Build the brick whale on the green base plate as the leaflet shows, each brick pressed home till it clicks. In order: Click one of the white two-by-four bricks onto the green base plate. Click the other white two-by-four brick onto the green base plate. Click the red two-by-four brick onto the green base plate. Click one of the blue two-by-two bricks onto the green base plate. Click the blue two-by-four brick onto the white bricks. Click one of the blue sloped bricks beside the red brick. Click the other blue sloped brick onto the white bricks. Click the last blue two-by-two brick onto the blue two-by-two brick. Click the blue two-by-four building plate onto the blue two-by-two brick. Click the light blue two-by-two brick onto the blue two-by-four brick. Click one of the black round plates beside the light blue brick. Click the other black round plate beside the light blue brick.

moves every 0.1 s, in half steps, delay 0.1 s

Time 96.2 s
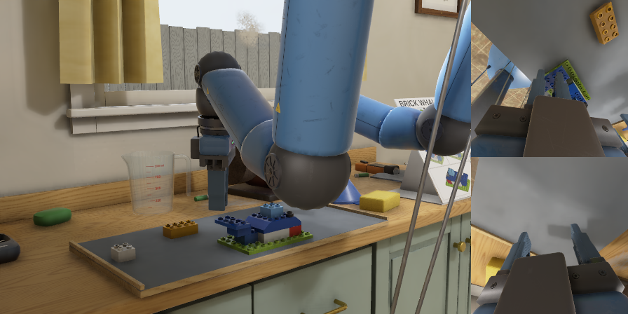C508 R541562535500600500401500514070e590518474 L484552470497600508514493599018e517523398

L430506467496500502540
L456508480496500499540
L478506490497500501538
L495502497
hold
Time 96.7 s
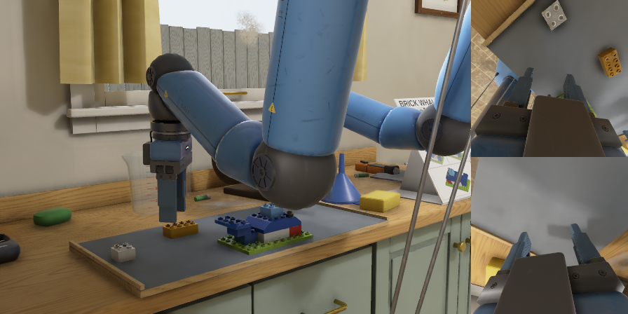C508 R541562535500600500401500514070e590518474 L470553463497600505514495599058e514522398

hold
hold
hold
hold
hold
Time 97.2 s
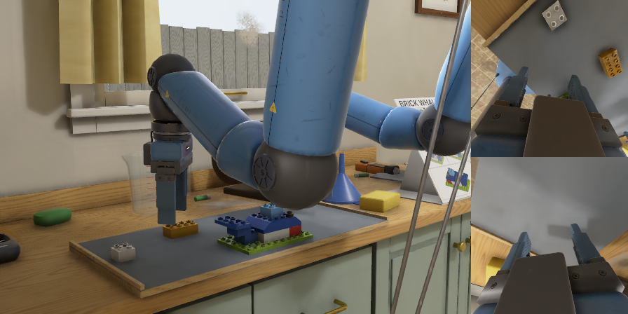C508 R541562535500600500401500514070e590518474 L470553464496600505514495599070e514522398

hold
hold
hold
hold
hold
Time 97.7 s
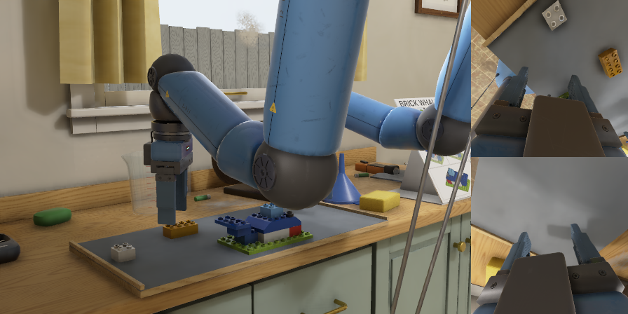C508 R541562535500600500401500514070e590518474 L470553464496600505514495599070e514522398

hold
hold
hold
hold
hold
